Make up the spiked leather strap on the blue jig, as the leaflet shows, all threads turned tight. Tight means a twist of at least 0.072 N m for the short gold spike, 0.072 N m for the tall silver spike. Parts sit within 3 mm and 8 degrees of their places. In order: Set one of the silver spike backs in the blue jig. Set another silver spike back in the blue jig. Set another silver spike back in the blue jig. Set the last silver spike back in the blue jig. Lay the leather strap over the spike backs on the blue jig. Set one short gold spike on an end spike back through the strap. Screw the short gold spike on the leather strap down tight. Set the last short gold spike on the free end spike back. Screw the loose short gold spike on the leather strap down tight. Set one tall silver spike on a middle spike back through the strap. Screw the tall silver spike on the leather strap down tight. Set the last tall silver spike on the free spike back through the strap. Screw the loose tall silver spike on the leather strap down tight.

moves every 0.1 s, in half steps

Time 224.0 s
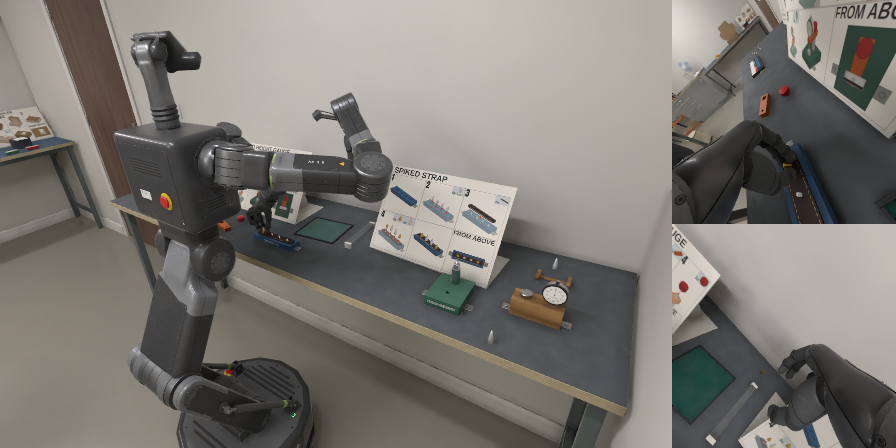C528 R512601559500600501536499593047t515516625i524578625m507578625r490541566l478540559e518582464 L422666568500600500581500442007t516467624i524446625m507444626r490458556l478458551e394585600

L498500500500498500500t500501500i500499500m500499500
L498502498500496500500t500501500i500498500m500498500
L498500498500486500500t500502500i500498500m500498500
L498498498500474500500t500502500i500497500m500497500
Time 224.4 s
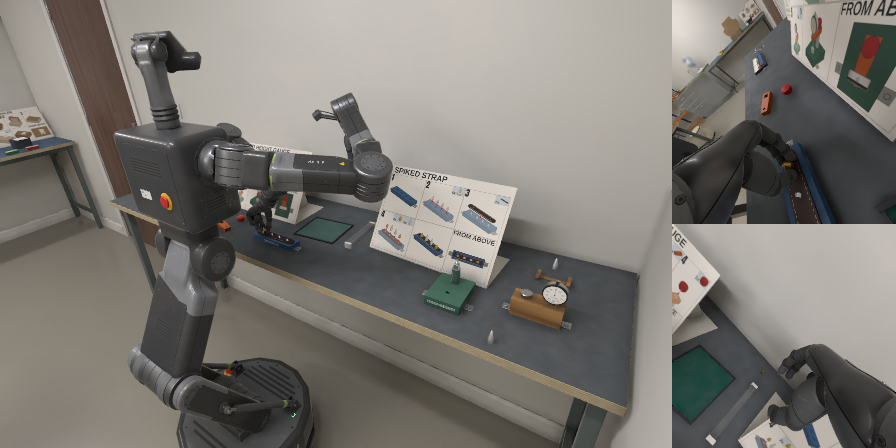C528 R512601559500600501536499593047t515516625i524578625m507578625r490541566l478540559e518582464 L422667568500600500585500447011t516469625i524443626m507442626r490458556l478458551e393586600

L496496501500452500500t500506500i500490500m500491500r500501502l500501502
L496496501500430500500t500504500m500492499r500501504l501502503
L496496501500408500500t500501500i500494500m500495499l501502506e471520515
L496498501500394498500r500501506
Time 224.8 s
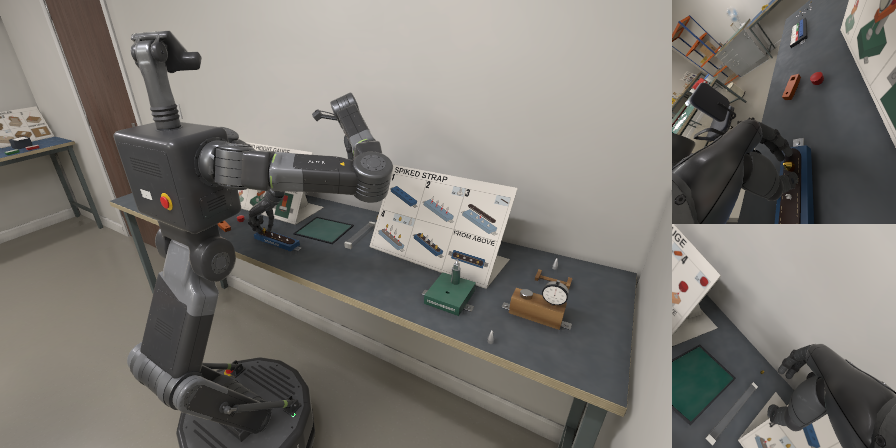C528 R512601559500600501536499593047t515516625i524578625m507578625r490541566l478540559e518582464 L422666568500600500600500494023t516473625i524434625m507434625r490459560l479460556e390589601

L496498501500384498500m500501500l500500503
L496498501500382500500r500500504l500500502e437522529
L496498499500382500500r500500502l500500502
L498498498500382500500t499500500r500500502e419512531
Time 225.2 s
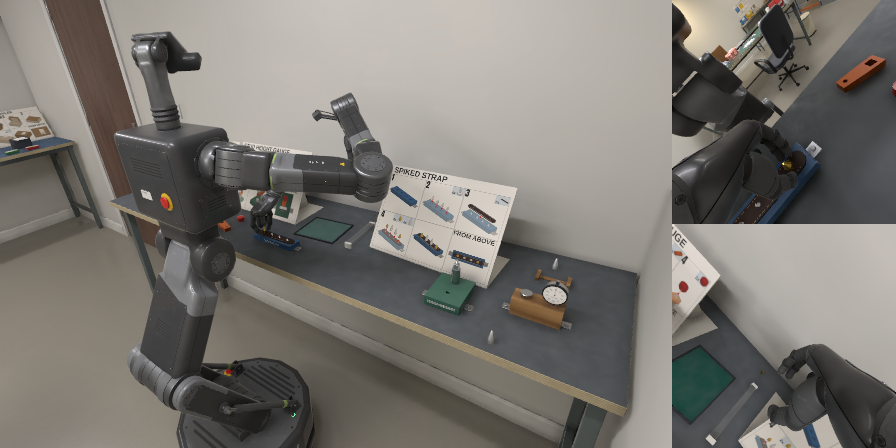C528 R512601559500600501536499593047t515516625i524578625m507578625r490541566l478540559e518582464 L422666568500600501574500567022t516472625i524435625m507435625r490460565l478461559e378593606

L496498499500382498500
L496498499500384498500
L496498499500384498500e394504522
L498498498500384498500
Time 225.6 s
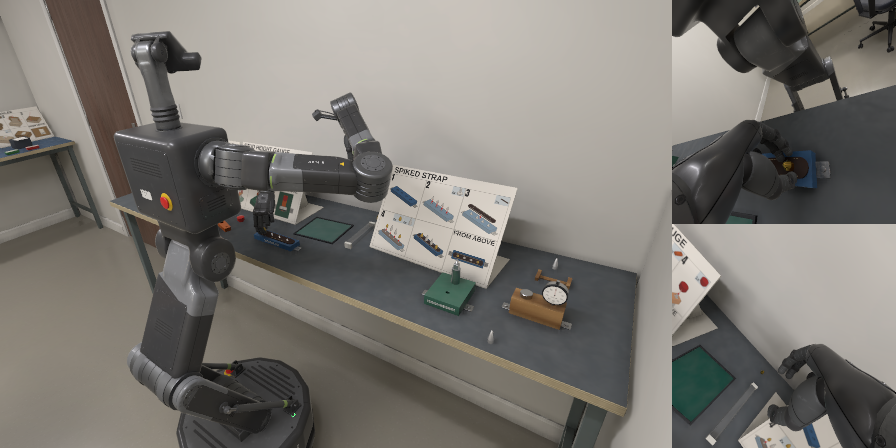C528 R512601559500600501536499593047t515516625i524578625m507578625r490541566l478540559e518582464 L422666568499600501505499600022t515472625i524435625m507435625r490460566l478460559e359595611

L498498498500382498500
L498500498500382498500
L498498498500392498500
L497498495499400496500e426512490
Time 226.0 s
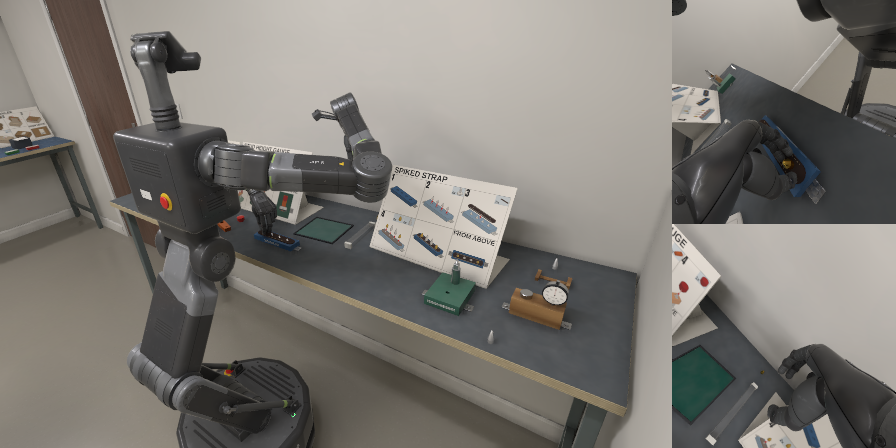C528 R512601559500600501536499593047t515516625i524578625m507578625r490541566l478540559e518582464 L422666568499600501435499576022t515472625i524435625m507435625r490460566l478460559e341595612

L498496492499406496500e426548474
L499498494500406498500e428586455
L500498498502404500500e440602442
L500500500502398500500
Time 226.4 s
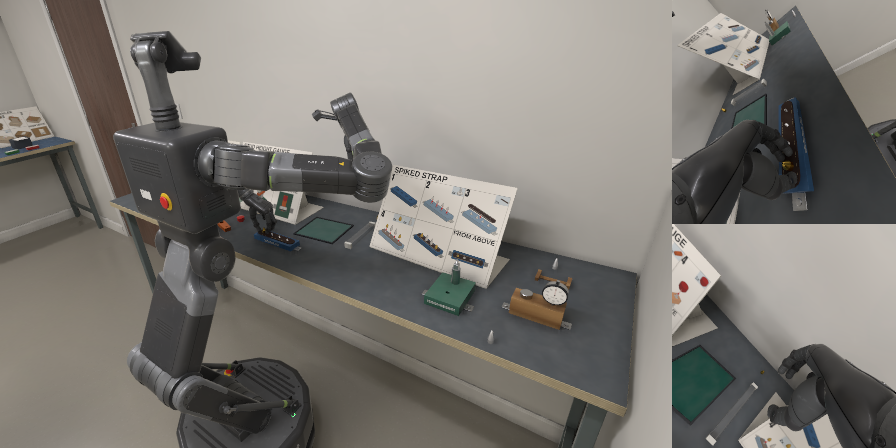C528 R512601559500600501536499593047t515516625i524578625m507578625r490541566l478540559e518582464 L422666568499600499403499522022t515472625i524435625m507435625r490460566l478460559e328608605

L500498500503392497500
L502498500503384497500
L502496500503382497500
L502496500502382500500e565598424
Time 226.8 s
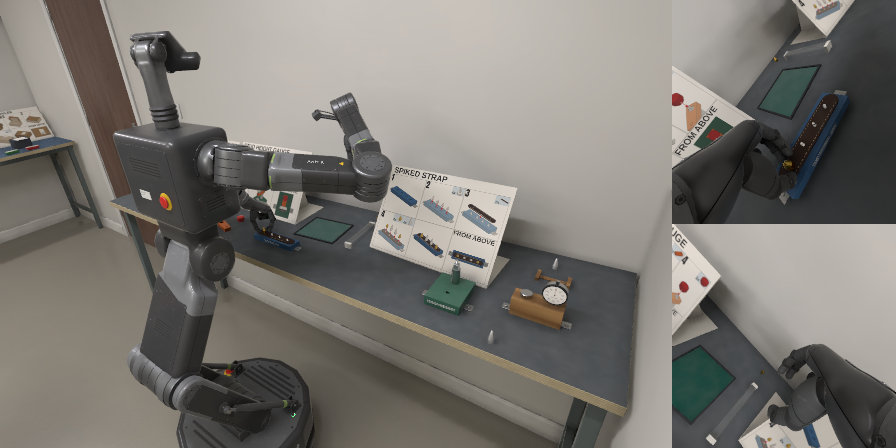C528 R512601559500600501536499593047t515516625i524578625m507578625r490541566l478540559e518582464 L422666568500600499414500449022t515472625i524435625m507435625r490460566l478460559e328625592

L502496500502382500500
L500496500502398502500
L498496498502420502500
L498498498502452502500e545526465
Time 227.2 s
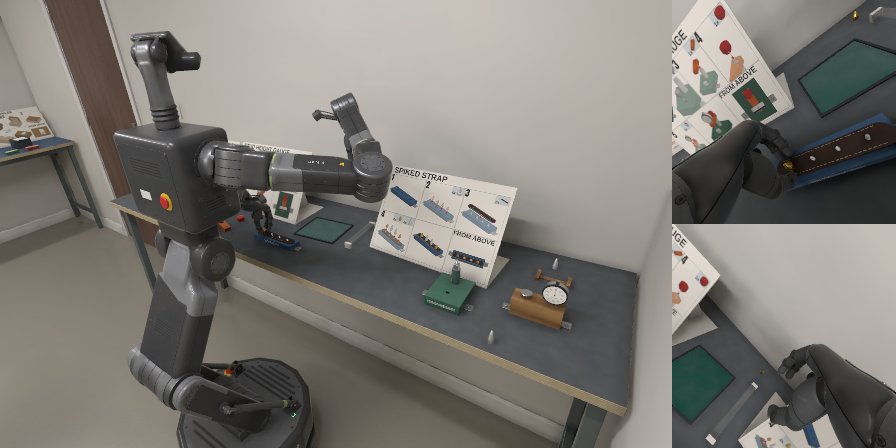C528 R512601559500600501536499593047t515516625i524578625m507578625r490541566l478540559e518582464 L422666568501600499461500408022t515472625i524435625m507435625r490460566l478460559e342640578

hold
hold
hold
hold
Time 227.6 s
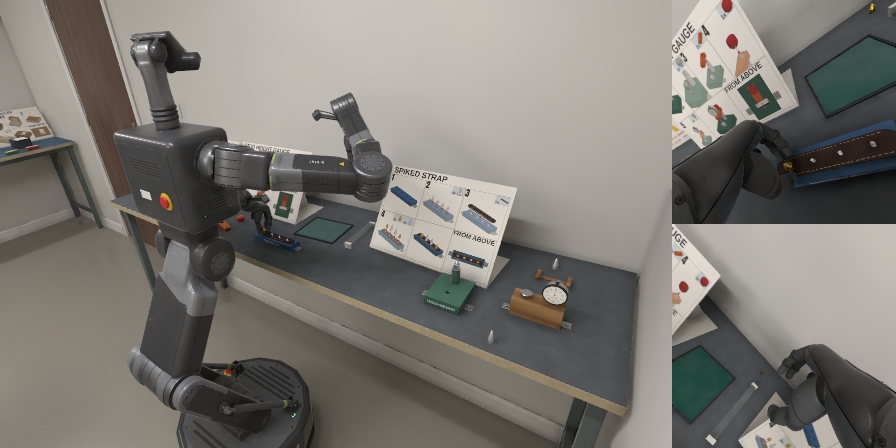C528 R512601559500600501536499593047t515516625i524578625m507578625r490541566l478540559e518582464 L422666568500600500465500406022t515472625i524435625m507435625r490460566l478460559e345641577

L498498498500500500500t500494500i500505500m500505500
hold
Lt500494500i500506500m500505500
L498498500t500495500i500506500m500505500
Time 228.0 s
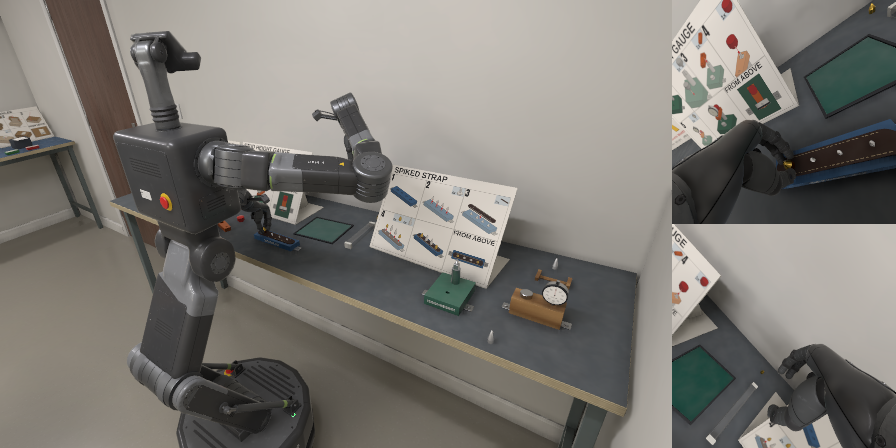C528 R512601559500600501536499593047t515516625i524578625m507578625r490541566l478540559e518582464 L422666568500600500465500406011t515466625i524440626m507440625r490460566l478460559e345641577

Lt500495500i500506500m500505500
Lt500500499i500506500m500501500
Lt500495498i499502499m500502499
Lt501490497i499503498m499503498r500500498l501500499
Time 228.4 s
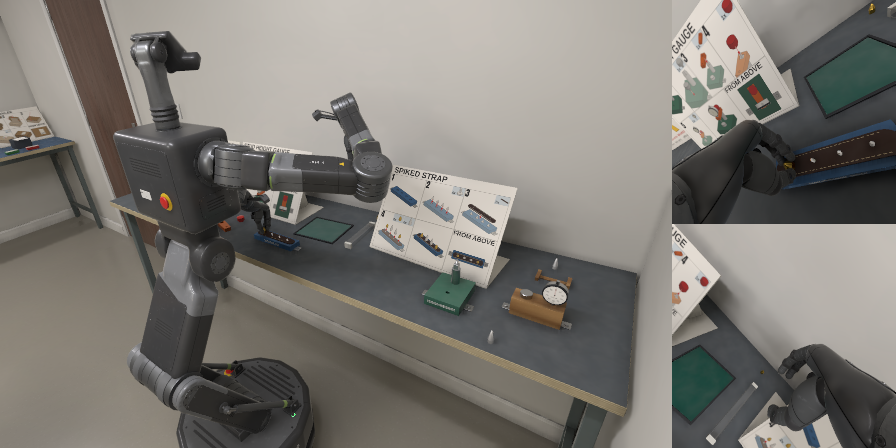C528 R512601559500600501536499593047t515516625i524578625m507578625r490541566l478540559e518582464 L422666568500600500465500406008t515466625i524444626m507442626r490460566l478460559e345641577

Lt501488497m499504498r500500497l501500497
Lt501490498i499503499
L498498500500506500500t501492498r500500497l500500497
L498500500500518500500r500500497
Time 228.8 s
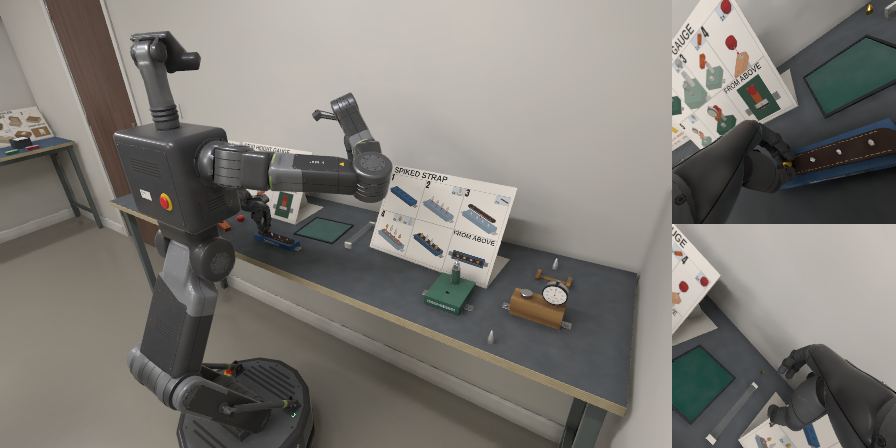C528 R512601559500600501536499593047t515516625i524578625m507578625r490541566l478540559e518582464 L422666568500600500462500407007t515464625i524443626m506442625r490460562l479460556e345641577

L498500502500538500500i499505498l500500498
L498502500500560500500t501492497r500500497l501499498
L498502500500582500500t500490497l501499498
L498502500500600500500t500489496m500504498r500499497l500499498e429424574
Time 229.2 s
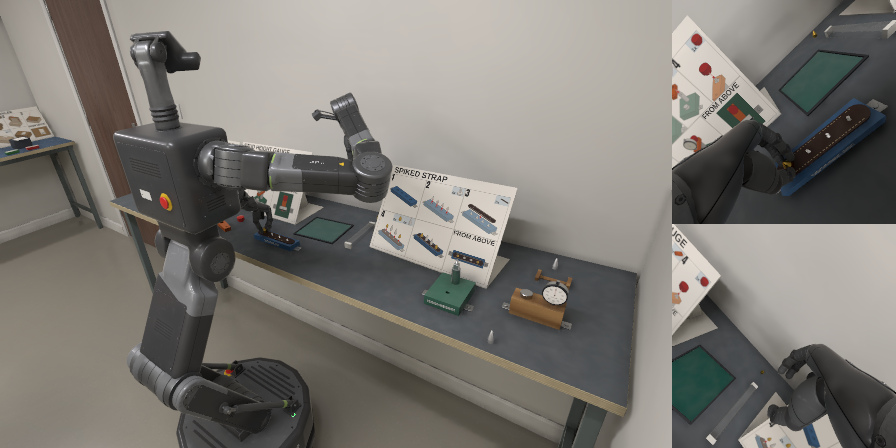C528 R512601559500600501536499593047t515516625i524578625m507578625r490541566l478540559e518582464 L422666568499600501427500432007t515465625i524444625m506442625r490460559l479459553e337635584

L496502501500612500500l500500498
L496500501498616498500r500499498l500499498
L496500501498616498500r500499499
L498500500498612500500
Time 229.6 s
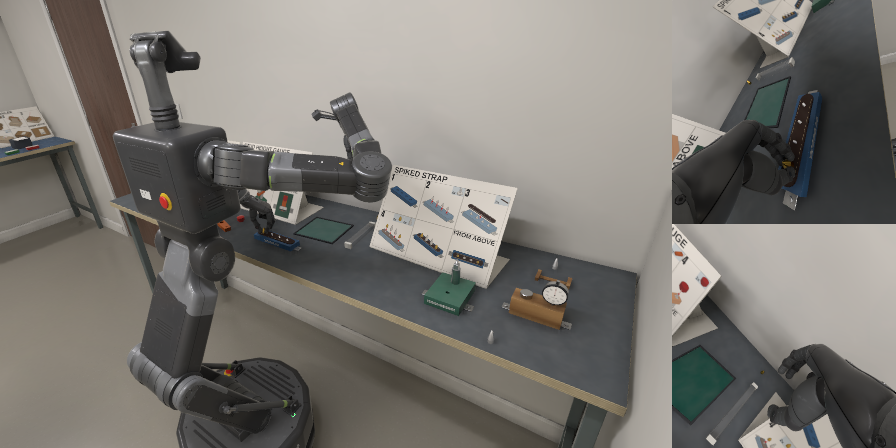C528 R512601559500600501536499593047t515516625i524578625m507578625r490541566l478540559e518582464 L422667568499600501400499502006t515464624i524444625m506442625r490459557l478458551e326617598

L498500500498606500500
L500500500498600498500t500490497m500505498r500499499e542412556
L498500500498596498500e561406554
L498500502498594500500
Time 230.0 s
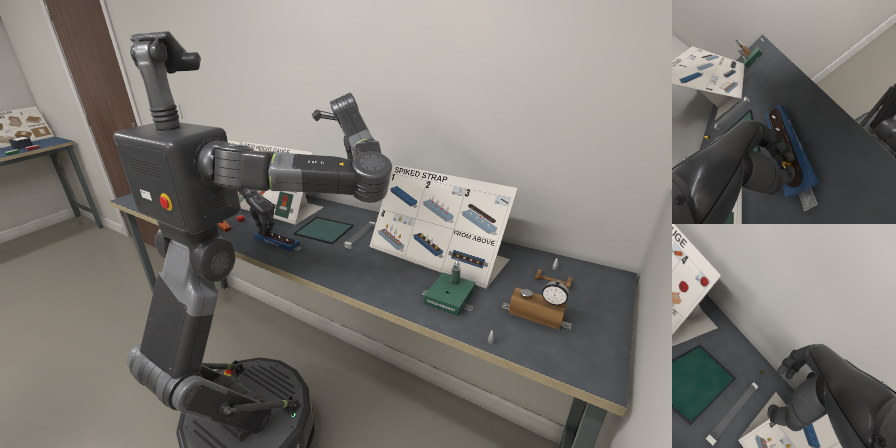C528 R512601559500600501536499593047t515516625i524578625m507578625r490541566l478540559e518582464 L422667568500600501422499563006t515464624i524444625m506442625r490458556l478458551e332601609

L498500500498596500500
L500500498498602500500
L498500498500610500500
L498500498500616500500e601502495
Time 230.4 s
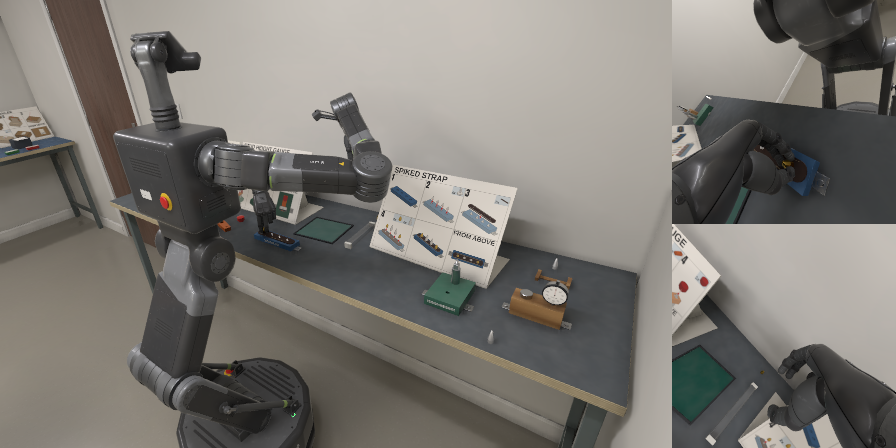C528 R512601559500600501536499593047t515516625i524578625m507578625r490541566l478540559e518582464 L422667568501600501480499598006t515464624i524444625m506442625r490458556l478458551e346597611

L498498498500620502500
L498498498500620502500
L498500498500620502500e612492477
L498500498500618502500
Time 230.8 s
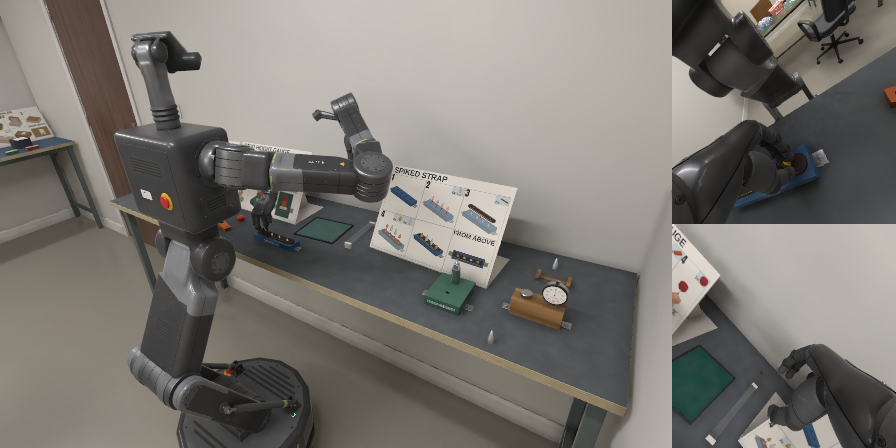C528 R512601559500600501536499593047t515516625i524578625m507578625r490541566l478540559e518582464 L422667568501600500556499583006t515464624i524444625m506442625r490458556l478458551e366597609

L498500498502620502500
L498500498502620502500e587484468
L498500498502622502500t499490497i498505498r499499500
L496500499502620502500
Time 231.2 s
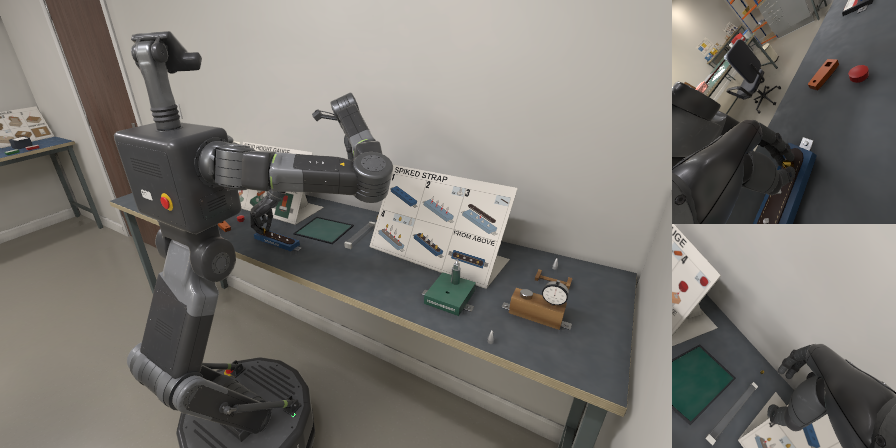C528 R512601559500600501536499593047t515516625i524578625m507578625r490541566l478540559e518582464 L422667568501600499598499518006t515464624i524444625m506442625r490457556l478458551e383593604

L496500499502618502500e554472475
L498498498502614502500
L498498500502598502500
L496500501502570502500
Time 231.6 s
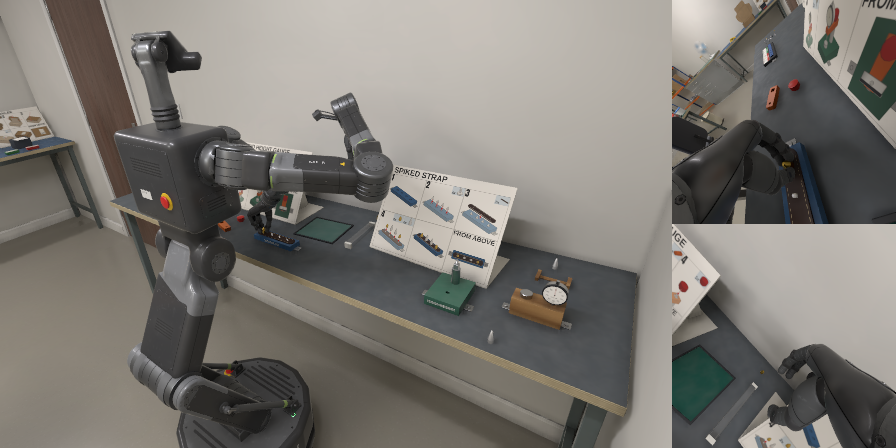C528 R512601559500600501536499593047t515516625i524578625m507578625r490541566l478540559e518582464 L422667568500600499587500451006t515465624i523444625m506443625r490457556l478458551e392588600

L496500501502538500500
hold
L496498501
hold
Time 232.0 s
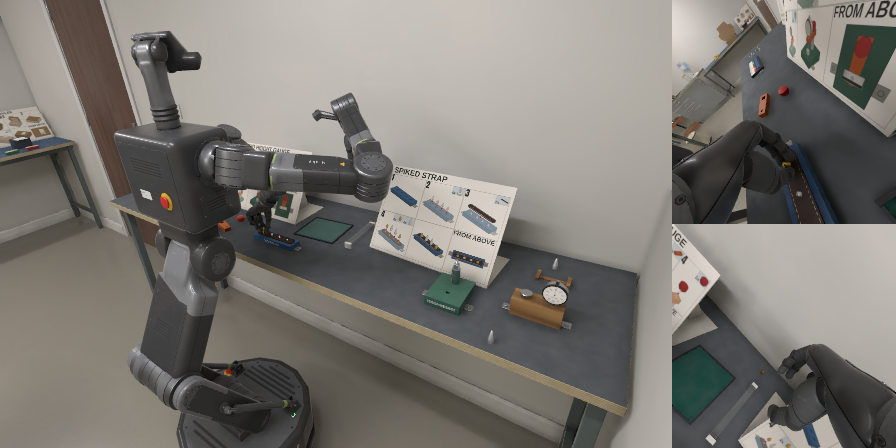C528 R512601559500600501536499593047t515516625i524578625m507578625r490541566l478540559e518582464 L422667568500600500581500441006t515465624i523444625m506443625r490457556l478458551e393587600

Lt499490497i500504499m500503499
Lt499496499i500502500m500502500
Lt500501500i499500500m500499500
L496500501500496500500i499499500
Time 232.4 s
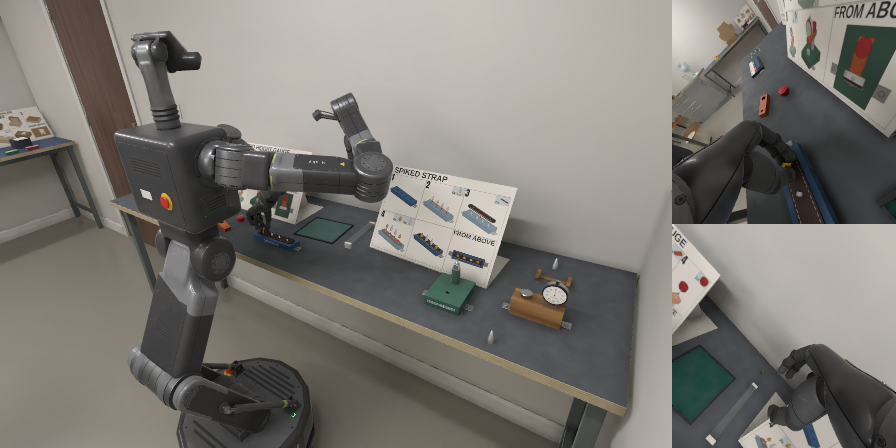C528 R512601559500600501536499593047t515516625i524578625m507578625r490541566l478540559e518582464 L422667568500600500581500441009t514467625i523444625m506442625r490457556l478458551e393587600

Lt500501500i500498500m500498500
L498498498500490500500t500501500i500497500m500497500
L498496498500480500500t500503500i500495500m500496500
L498496500500460500500t500505499i500494500m500495500r500501502l500501501
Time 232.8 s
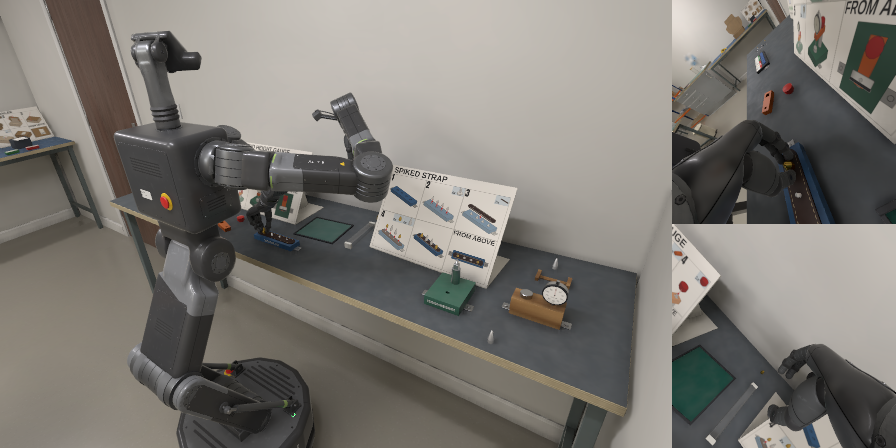C528 R512601559500600501536499593047t515516625i524578625m507578625r490541566l478540559e518582464 L422666568500600500586500449015t514469625i523439625m506438625r490457556l478458551e392588600

L498496500500440498500i501495500r500502506l501502505
L496498501500420498500t501502500r500501504l500501504
L496498501500404500500i500498500m501499500l500501503e467520516
L496498499500394500500r500500502l500500502
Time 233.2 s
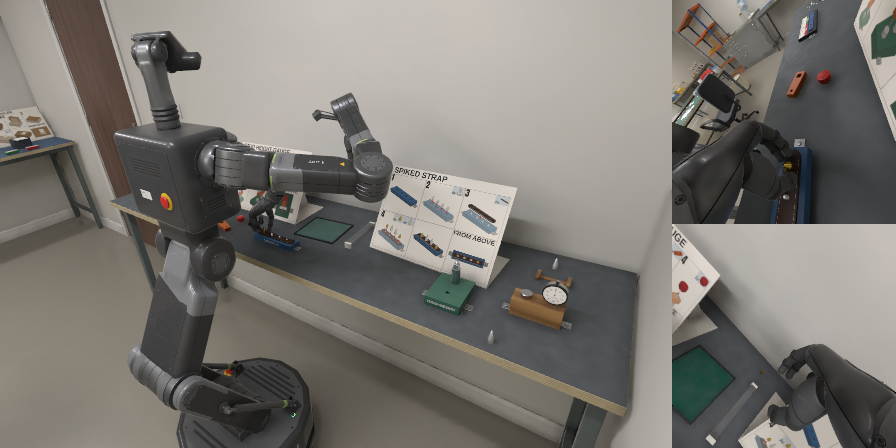C528 R512601559500600501536499593047t515516625i524578625m507578625r490541566l478540559e518582464 L422666568500600500600500503022t515472625i524435625m506435625r490459561l478460556e388591602

L498498498500390500500
L498498498500390498500r500500502e436518527
L496498501500390498500r500500502l500500502
L496498499500392498500r500500502
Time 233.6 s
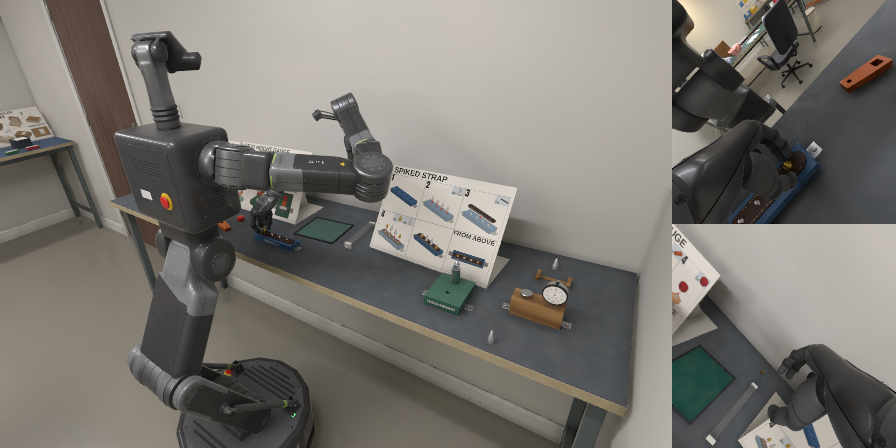C528 R512601559500600501536499593047t515516625i524578625m507578625r490541566l478540559e518582464 L422666568500600501572499569022t515472625i523435625m507435625r490459564l478460558e376595606

L496498499498392500500r500500502e413516524
L498498498498390498500l501500501
L498498500500392498500r500501501e404502520
L498500498500390498500
